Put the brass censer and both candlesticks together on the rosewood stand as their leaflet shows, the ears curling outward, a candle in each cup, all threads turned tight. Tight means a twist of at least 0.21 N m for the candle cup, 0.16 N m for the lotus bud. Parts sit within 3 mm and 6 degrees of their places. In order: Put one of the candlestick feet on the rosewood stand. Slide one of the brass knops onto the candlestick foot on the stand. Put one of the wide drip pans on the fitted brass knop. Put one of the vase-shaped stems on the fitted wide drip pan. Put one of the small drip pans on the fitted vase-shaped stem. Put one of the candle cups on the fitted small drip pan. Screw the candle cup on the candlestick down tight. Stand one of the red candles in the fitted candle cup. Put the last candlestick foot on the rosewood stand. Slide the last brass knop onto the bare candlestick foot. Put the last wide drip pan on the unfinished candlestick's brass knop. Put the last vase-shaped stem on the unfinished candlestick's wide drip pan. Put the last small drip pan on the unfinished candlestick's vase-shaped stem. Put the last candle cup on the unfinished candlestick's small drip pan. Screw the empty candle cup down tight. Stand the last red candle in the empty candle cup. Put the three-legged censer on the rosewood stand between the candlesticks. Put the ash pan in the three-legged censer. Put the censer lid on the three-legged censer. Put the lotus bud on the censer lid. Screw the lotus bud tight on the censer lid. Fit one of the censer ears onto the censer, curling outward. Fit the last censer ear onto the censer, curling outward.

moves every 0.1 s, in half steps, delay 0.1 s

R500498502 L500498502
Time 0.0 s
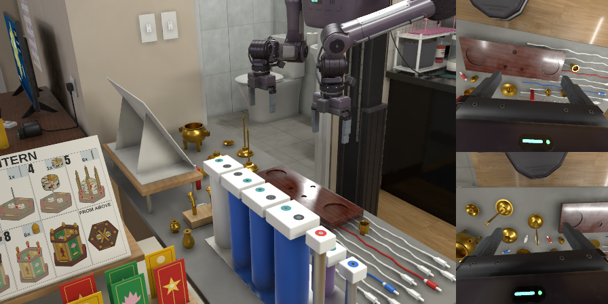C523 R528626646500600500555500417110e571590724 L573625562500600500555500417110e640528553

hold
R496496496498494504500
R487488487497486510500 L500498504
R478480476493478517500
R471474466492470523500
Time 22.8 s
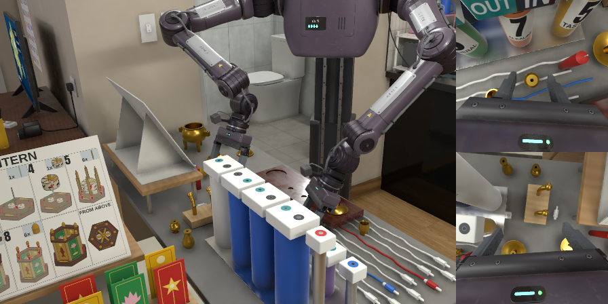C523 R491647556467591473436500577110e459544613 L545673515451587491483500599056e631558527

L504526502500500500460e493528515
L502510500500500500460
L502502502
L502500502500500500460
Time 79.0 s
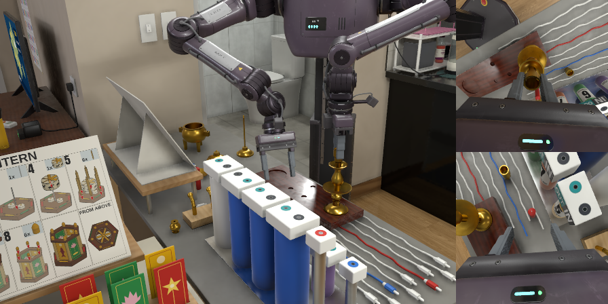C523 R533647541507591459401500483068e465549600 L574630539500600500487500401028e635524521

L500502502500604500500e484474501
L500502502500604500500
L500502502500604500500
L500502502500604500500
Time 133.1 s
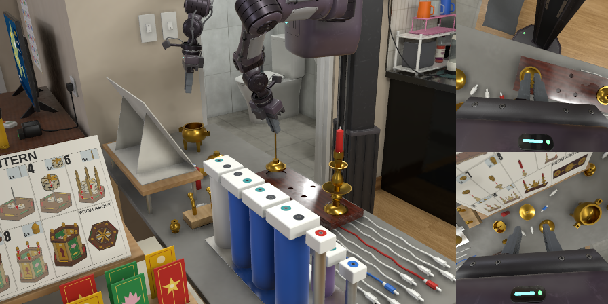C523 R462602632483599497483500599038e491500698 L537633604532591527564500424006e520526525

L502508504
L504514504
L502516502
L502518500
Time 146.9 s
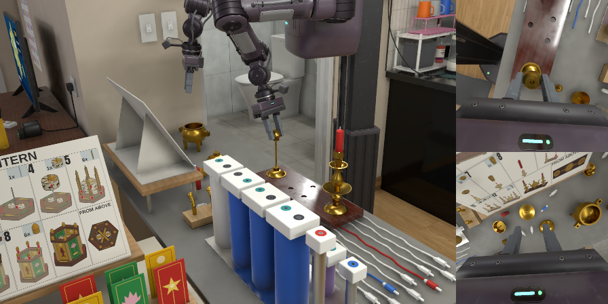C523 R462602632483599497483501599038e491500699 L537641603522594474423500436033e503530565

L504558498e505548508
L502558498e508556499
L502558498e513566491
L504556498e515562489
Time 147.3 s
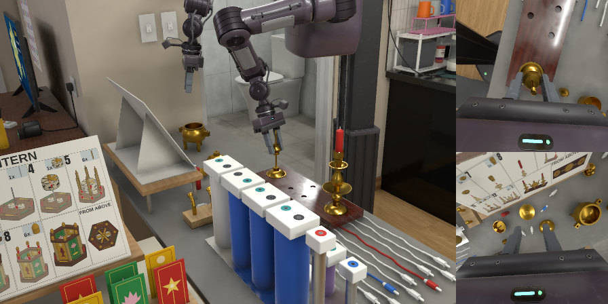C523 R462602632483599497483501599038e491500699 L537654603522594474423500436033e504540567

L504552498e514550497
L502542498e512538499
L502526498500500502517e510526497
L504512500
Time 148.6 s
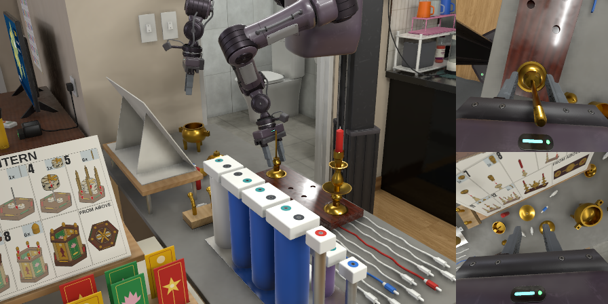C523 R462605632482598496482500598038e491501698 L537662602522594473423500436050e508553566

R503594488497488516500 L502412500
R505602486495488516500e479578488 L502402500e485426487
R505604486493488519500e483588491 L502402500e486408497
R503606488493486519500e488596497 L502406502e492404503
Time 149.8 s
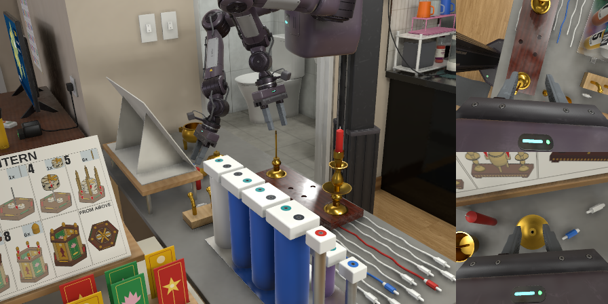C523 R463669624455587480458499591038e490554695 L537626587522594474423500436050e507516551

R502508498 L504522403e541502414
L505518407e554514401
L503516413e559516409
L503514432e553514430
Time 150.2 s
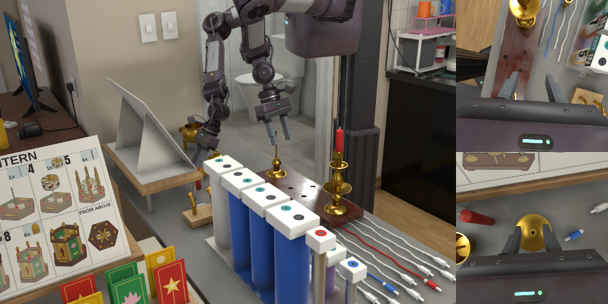C523 R463671624455587479458500591038e491556694 L537630566522594474423501436050e517518531

L502508454e542518450
L502504480e522512474
Le504504496
hold
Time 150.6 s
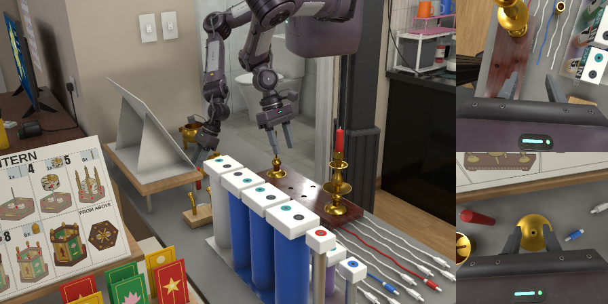C523 R463671623455587479458500591038e491556694 L538632557522594474423500436050e526521519

L502498502
hold
hold
R502498502 L502498502
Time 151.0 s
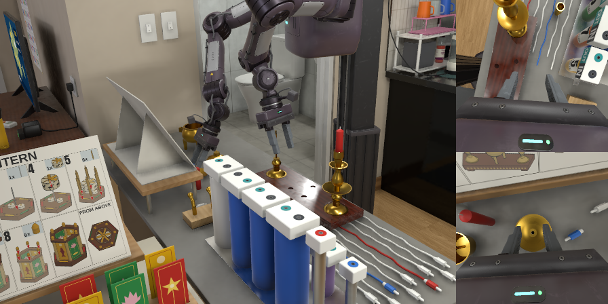C523 R463671624455587479458500591038e491556694 L538632557522594474423500436050e526521519

hold
R500500504
hold
hold
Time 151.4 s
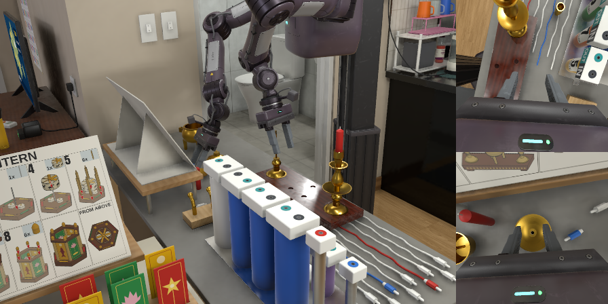C523 R463671624455587479458500591038e491556694 L538632557522594474423500436050e526521519

hold
R504498500
R504500500e507512507
R504514500e513524507
R502528502e512528497
R502530500e509524487
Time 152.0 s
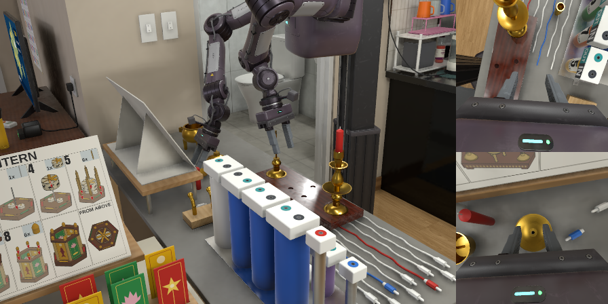C523 R463672624455587479458500591038e492558695 L538632557522594474423500436050e526521519

R502528502500500500462
R502518502
R502508502
R502502502
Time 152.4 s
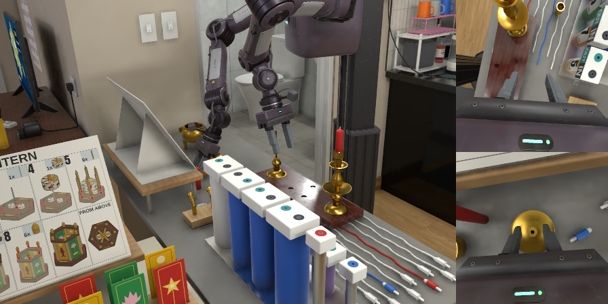C523 R463678624455587479458500591038e494562693 L538632557522594474423500436050e526521519

hold
hold
hold
hold
R502476500498498500500
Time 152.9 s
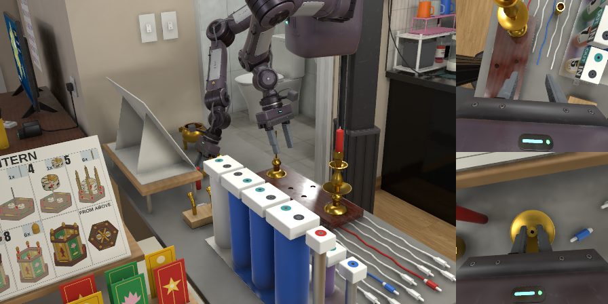C523 R463679624455587479458500591017e494563693 L538632557522594474423500436050e526521519

R506452498498496500500
R515432493500484500500
R533426487500466500500
R547432482500452500500e491454537
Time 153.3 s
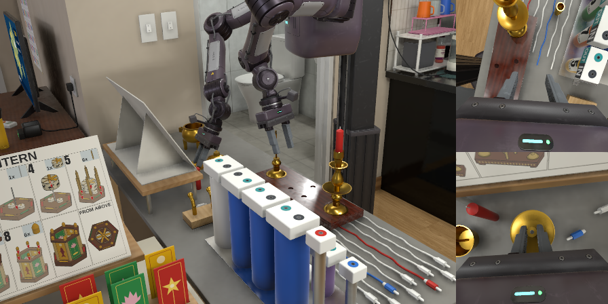C523 R466668622457587475450500586017e492557697 L538632557522594474423500436050e526521519

R556444477500442500500e501472540
R562448473500436500500e503474536
R562446473498434500500e498466524
R564448475500434500500e500474520
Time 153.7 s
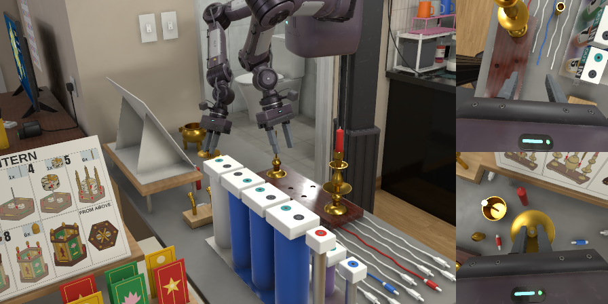C523 R478655617472587459417500556017e491548706 L538632558522594474423500436050e526521519

R564450475500434500500
R566448475500434500500
R566448479500434500500
R566448479500434498500
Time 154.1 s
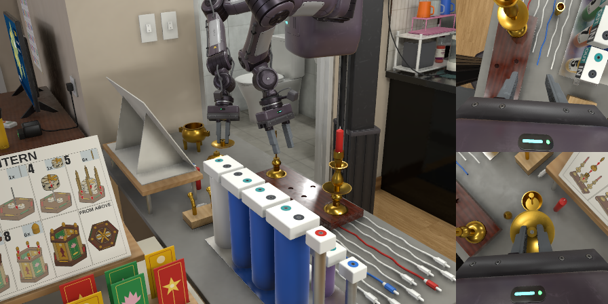C523 R492644612495587450400500509017e490541708 L538632558522594474423500436050e526521519

R567448481500432498500
R567448481500432500500
R565448483500434500500
R565448483500436500500
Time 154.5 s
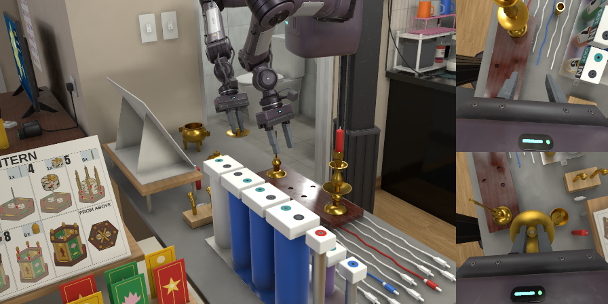C523 R506633608521587455409500458017e487531703 L538632557522594474423500436050e526521519

R561452485500438500500
R551460488500448500500
R539472491500460500500e496468454
R526496496500474500500
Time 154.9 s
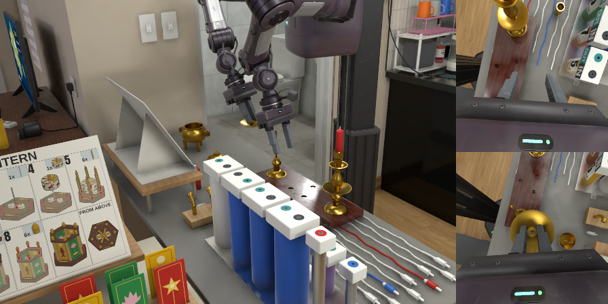C523 R518624604538587467435500424017e485523692 L538632557522594474423500436050e526521519

R514514499500486500500
R506512502
hold
hold
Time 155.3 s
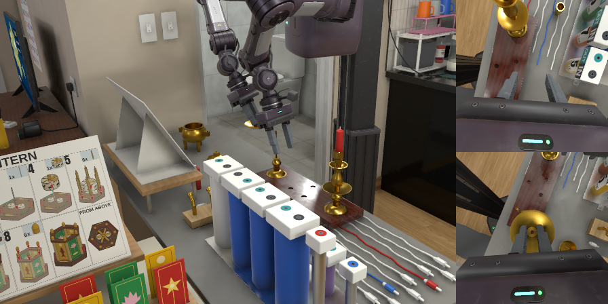C523 R521626604541587471443500418017e485521686 L538632557522594474423500436050e526521519

hold
R510500501
R518502501
R536504499
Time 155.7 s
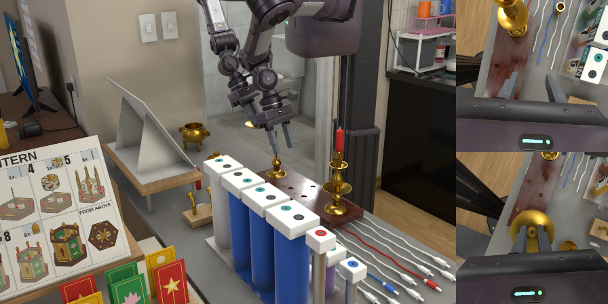C523 R522626604541587471442500418017e485522686 L538632557522594474423500436050e526521519

R554504496
R562504495
R560502497
R542502499
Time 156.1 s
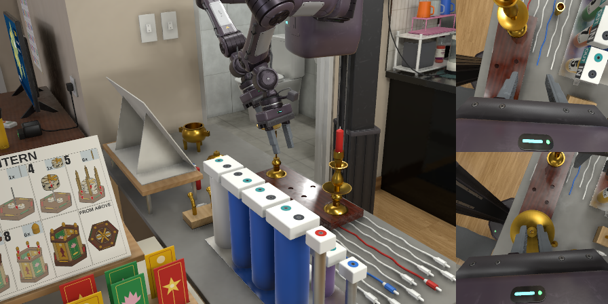C523 R533627603541587471442500418017e484525683 L538632557522594474423500436050e526521519

R524504500
R510506501
R504508504
R500510504
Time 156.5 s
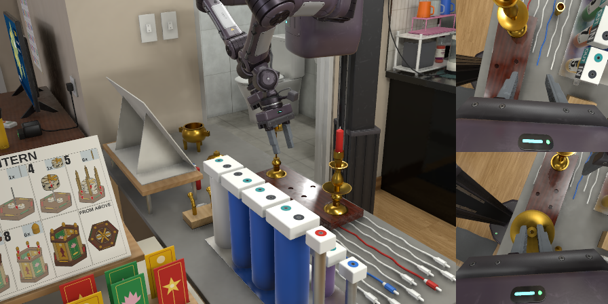C523 R538629602541587471442500418017e484527680 L538632557522594474423500436050e526521519

R500510502
hold
hold
R502498504
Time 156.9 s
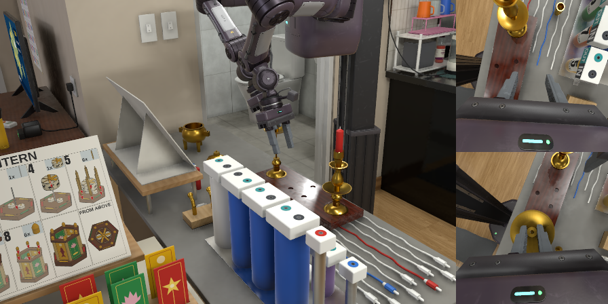C523 R538631602541587471442500418017e485528680 L538632557522594474423500436050e526521519

hold
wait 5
R500516504
R500534504
R502544504
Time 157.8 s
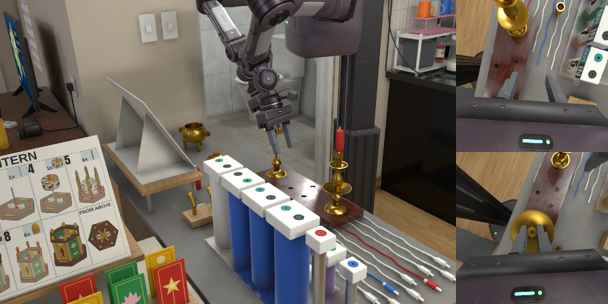C523 R537632603541587471442500418017e485529680 L538632557522594474423500436050e526521519

R502550502
R502554504
R502554504
R502552504
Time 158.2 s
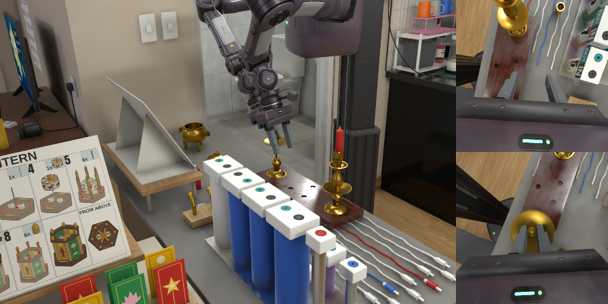C523 R538643603541586471442500418017e485537677 L538632557522594474423500436050e526521519

R502546504
R502534504
R502522504500500500517
R502510504e502510502
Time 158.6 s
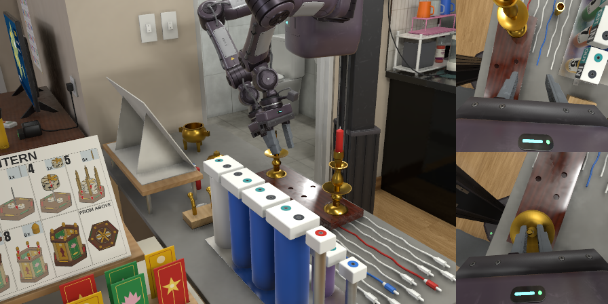C523 R538654603541587471442500418017e487544675 L538632557522594474423500436050e526521519

Re502508502
R502502504502500500500
hold
hold
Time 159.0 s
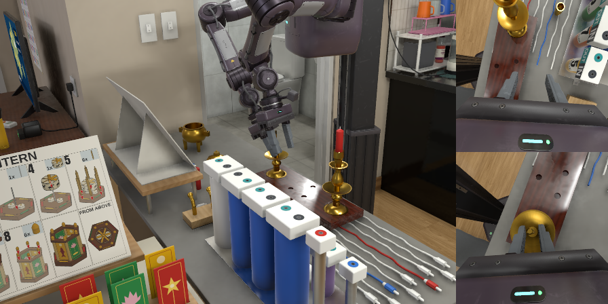C523 R538655603541587471442500418030e487546676 L538632557522594474423500436050e526521519

hold
hold
R500476502
R500450502
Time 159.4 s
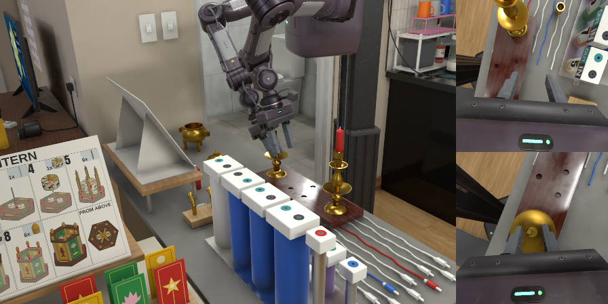C523 R538655603541587472442501418034e487546675 L538632557522594474423500436050e526521519

R500424500
R502408502
R502404502
R500412504500500500522
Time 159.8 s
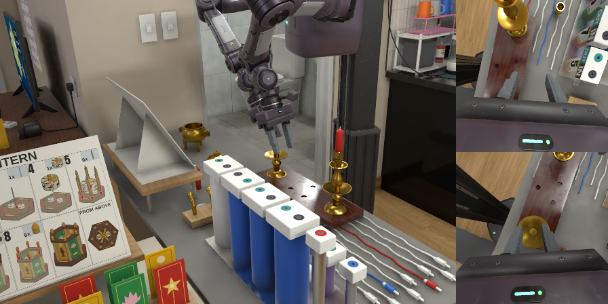C523 R537637603541587471442500418034e485536679 L538632557522594474423500436050e526521519

R493428515500506500500
R486444525500512500500
R475466540500518498500
R464486553500524498500
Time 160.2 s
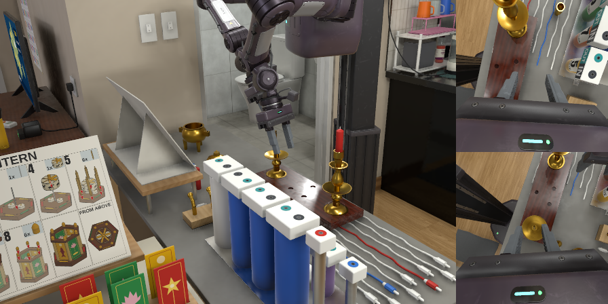C523 R535623606539587469437500422038e485525687 L538632557522594474423500436050e526521519

R453496570500532500500
R446500581500536500500
R443506585500540500500
R443512585500540500500e567530631 Le500502500
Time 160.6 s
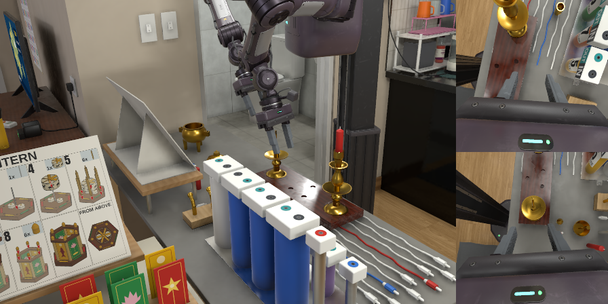C523 R523622622530587460420500440056e489523709 L538632557522594474423500436050e526521519

R441520585500540500500e583546628 Le500500500
R441524587500540500500e589540607
R441526587500542502500
R443530585502542500500
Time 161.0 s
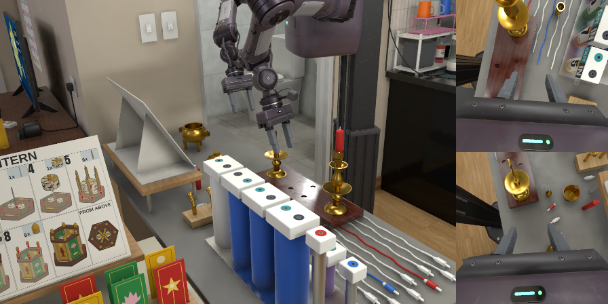C523 R510626640516586452405500468056e506530737 L538632558522594474423500436050e526521519

R440530583502540500500e574514552
R441530585500540500500
R441530587500542502500
R441528585500542502500
